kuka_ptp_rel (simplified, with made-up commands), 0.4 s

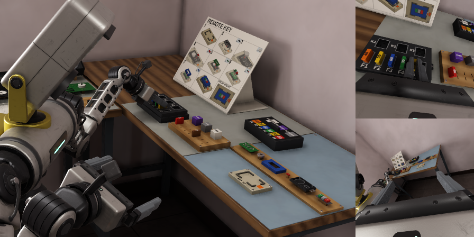R joints 26 48 36 121 -57 89 7, 327 -262 289, 38 91 -15, 83 -41 -37, 110. L joints -13 44 79 87 -130 76 -24, 236 773 52, 65 49 -58, 60 -80 0, 7. Torso joints 220. Base. Camera 502 -1175 792, -10 92 -37, 99 13 7

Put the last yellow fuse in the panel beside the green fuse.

R: PTP_REL {A1 -0.04, A2 -0.04, A3 -0.02, A4 0.06, A5 -0.05, A6 -0.02, A7 -0.01}
L: PTP_REL {A1 0.03, A2 -0.15, A3 -0.02, A4 0.12, A5 -0.04, A6 -0.34, A7 -0.16}
L: GRIP(18.4)
